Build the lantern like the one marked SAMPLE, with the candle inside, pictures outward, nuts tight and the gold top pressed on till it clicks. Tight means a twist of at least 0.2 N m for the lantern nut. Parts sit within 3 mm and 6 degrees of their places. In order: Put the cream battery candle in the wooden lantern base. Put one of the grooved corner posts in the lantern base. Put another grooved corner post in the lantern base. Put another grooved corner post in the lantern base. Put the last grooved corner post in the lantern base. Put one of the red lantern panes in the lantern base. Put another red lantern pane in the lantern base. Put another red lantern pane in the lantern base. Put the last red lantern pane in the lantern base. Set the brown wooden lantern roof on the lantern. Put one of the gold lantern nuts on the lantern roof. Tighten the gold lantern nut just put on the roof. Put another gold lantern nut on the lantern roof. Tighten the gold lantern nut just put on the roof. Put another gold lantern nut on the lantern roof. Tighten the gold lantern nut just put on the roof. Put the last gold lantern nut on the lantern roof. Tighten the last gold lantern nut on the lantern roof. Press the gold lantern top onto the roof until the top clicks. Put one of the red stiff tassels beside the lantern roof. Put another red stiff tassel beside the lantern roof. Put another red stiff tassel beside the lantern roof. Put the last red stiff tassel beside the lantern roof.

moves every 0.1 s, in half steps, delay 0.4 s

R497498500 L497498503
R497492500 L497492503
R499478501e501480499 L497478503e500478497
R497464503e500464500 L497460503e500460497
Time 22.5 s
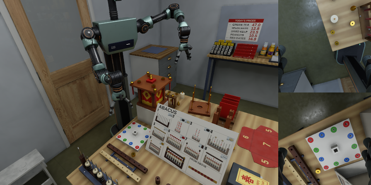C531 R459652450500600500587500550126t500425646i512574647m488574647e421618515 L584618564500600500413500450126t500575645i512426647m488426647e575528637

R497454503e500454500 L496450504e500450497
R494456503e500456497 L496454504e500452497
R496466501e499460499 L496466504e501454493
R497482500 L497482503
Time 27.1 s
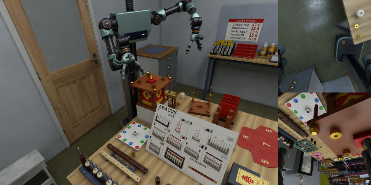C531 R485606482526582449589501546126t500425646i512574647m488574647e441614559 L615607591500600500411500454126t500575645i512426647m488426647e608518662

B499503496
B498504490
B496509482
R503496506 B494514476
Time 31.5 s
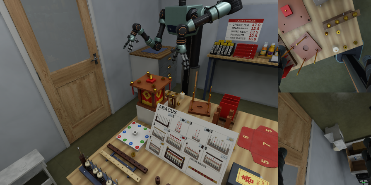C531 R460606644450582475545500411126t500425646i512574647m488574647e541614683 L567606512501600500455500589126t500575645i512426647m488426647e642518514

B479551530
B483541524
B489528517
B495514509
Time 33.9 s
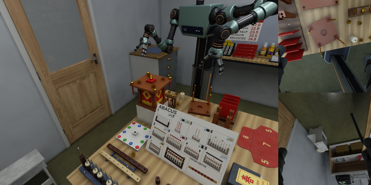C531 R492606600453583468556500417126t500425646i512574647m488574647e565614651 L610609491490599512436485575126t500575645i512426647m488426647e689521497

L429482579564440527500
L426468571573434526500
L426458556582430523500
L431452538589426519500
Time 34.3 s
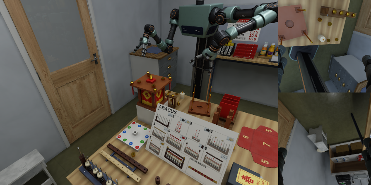C531 R492606600453583468556500417126t500425646i512574647m488574647e565614651 L598611507465587535424452543126t500575645i512426647m488426647e692531497

L438450517595424516500
L446452494600424510500
L458462474607424509500
L470478459613424506500
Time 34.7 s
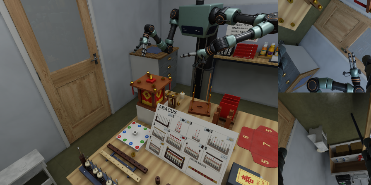C531 R491606600453583468556500417126t500425646i512574647m488574647e565614651 L581604520431553549430434472126t500575645i512426647m488426647e697547500

L486500449617428502500
L500520446620430499500
L513544451620436499500
L523562463619440497500
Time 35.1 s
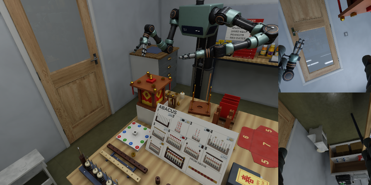C531 R492606600453583468556500417126t500425646i512574647m488574647e565614651 L569594515404514523475489404126t500575645i512426647m488426647e703569510

L531580477622442495500
L535590499617446493500
L537592520612452493500
L537592540609456493500
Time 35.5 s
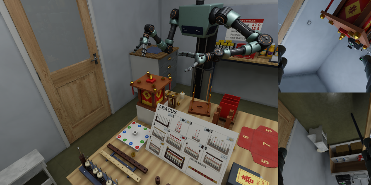C531 R492606600453583468556500417126t500425646i512574647m488574647e565614651 L570601504401510488515561422126t500575645i512426647m488426647e706582521

L532586555603462493500
L528574568595466493500
L522562576586470493500
L520552582581476493500
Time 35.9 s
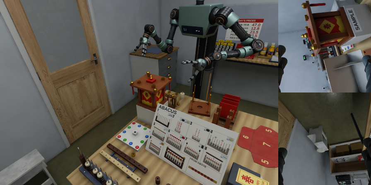C531 R492606600453583468556500417126t500425646i512574647m488574647e565614651 L578620504411533470534594504126t500575645i512426647m488426647e707594538

L515536578571480494500
L511526571559484494500
L508518565551488494500
L508510554541492496500
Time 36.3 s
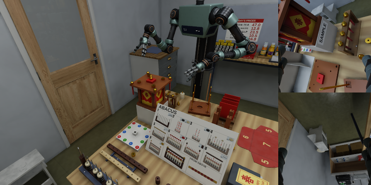C531 R491606600453583468556500417126t500425646i512574647m488574647e564614651 L583637519419555479528567569126t500575645i512426647m488426647e706601554

L507506541531494497500
L503502528521496499500
L501500516511498500500
hold
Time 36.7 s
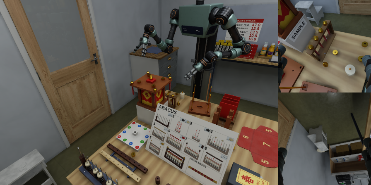C531 R491606600453583468556500417126t500425646i512574647m488574647e564614650 L585642534423563495520531593126t500575645i512426647m488426647e704604565

hold
hold
hold
hold
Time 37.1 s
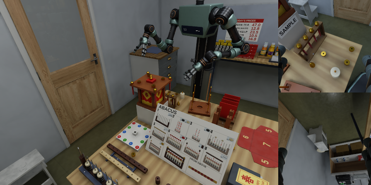C531 R491606600453583468556500417126t500425646i512574647m488574647e564614651 L585643539423564502517518597126t500575645i512426647m488426647e704604569

L501498499
L501500499
hold
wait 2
L501510504501504493500t500493500i500507500m500507500
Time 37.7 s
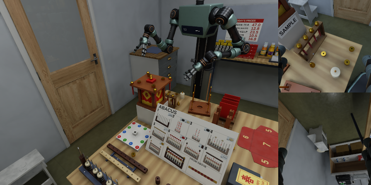C531 R491606600453583468556500417126t500425646i512574647m488574647e564614651 L586643539423564502518518597126t500575645i512426647m488426647e704604568

L499528507501508484500t500488500i500512500m500512500
L496556507501516470500t500489500i500511500m500511500
L493576510500522460500t500491500i500511500m500511500
L491590511499526453500t500493500i500511500m500511500
L491594514499526450500t500494500i500511500m500511500
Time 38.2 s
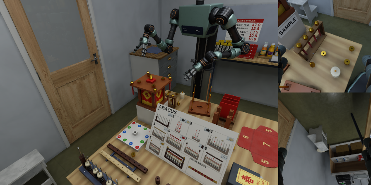C531 R491606600453582468556500417126t500425646i512574647m488574647e564614651 L586644539424565503519518597126t500573646i512428647m488428647e703605568

L494584514499522456500t500494500i500511500m500511500
L497566514497518466500t500494500i500511500m500511500
L500550508497512477500t500493500i500511500m500511500
L501532504t500492500i500511500m500511500
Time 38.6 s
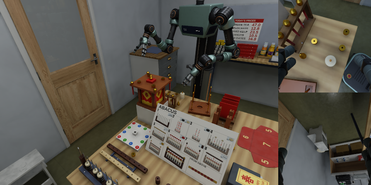C531 R491606600453583468556500417126t500425646i512574647m488574647e564614650 L585659540445582512536510593100t500560646i512443647m488443647e686614573

L503516500499502496500t500491500i500505500m500505500
Lt500491500i500505500m500505500
Lt500491500i500504500m500504500
Lt500491500
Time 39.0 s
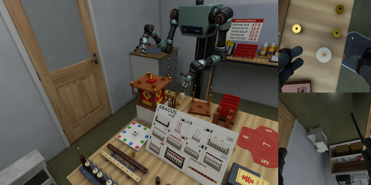C531 R491606600453583468556500417126t500425646i512574647m488574647e565614651 L584676543470594517550500587076t500551646i512458647m488458647e667618578

Lt500495499i500506499m500506499
L501500501t500482496i500516497m500516497
L501506501t500498500i500500499m500500499
L501520501501498501500i500496501m500496501
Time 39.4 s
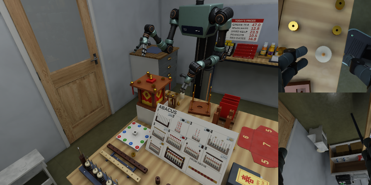C531 R492606600453583468556500417126t500425646i512574647m488574647e565614651 L584677543471594517550500586061t500542646i512464647m488464647e666619578

L499534501t500497501i500502501m500503501
L499540501t500495500i500504501m500504501
L501538501m500505500
L501530501t500495500i500505500m500505500
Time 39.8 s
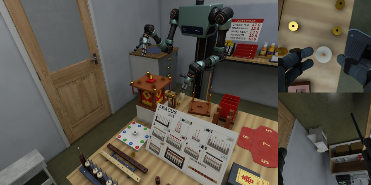C531 R491606600453583468556500417126t500425646i512574647m488574647e565614651 L584678543471594517550500586038t500529644i512474645m488474645e666619578

L503522500499500501500t500495500i500505500m500505500
Lt500495500i500505500m500505500
Lt500499500i500501500m500501500
Lt500495499i500504499m500504499
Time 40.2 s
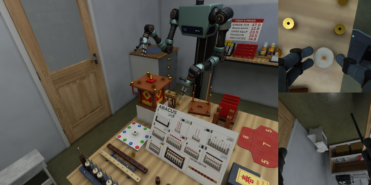C531 R491606600453583468556500417126t500425646i512574647m488574647e565614651 L583686543470594518550499587038t500528645i512473647m488474647e666619577

Lt500490496i500508497m500508497
L501494501t500486495i500510497m500510497
L504482501i500510497
L516468499500498500500i500510497m500510497
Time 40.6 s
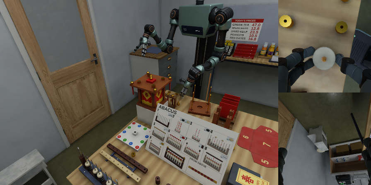C531 R491606600453582468556500417126t500425646i512574647m488574647e565614651 L583688543470594517550500587033t500525646i512476647m488476647e666619577

L537464494499494501500
L565462489497490500500
L592462482496486501500
L603460473496484501500
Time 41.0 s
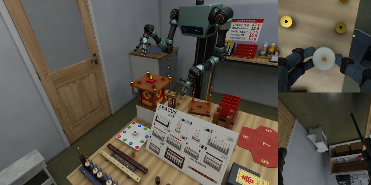C531 R491606600453583468556500417126t500425646i512574647m488574647e565614651 L584686543470594517550500587030t500524645i512477646m488477646e666619578

L595462465497486500500
L572462451499490499500
L545464435500494497500
L520468418501496496500
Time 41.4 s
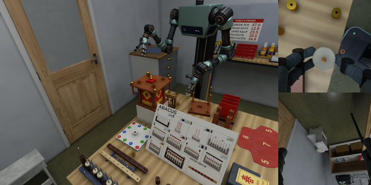C531 R491606601453583468556500417126t500425646i512574647m488574647e565614651 L599678540468594512542502591030t500524645i512477646m488477646e681616576

L496474405501500493500
L480484401503502494500
L473498408503504497500
L479516419501504501500
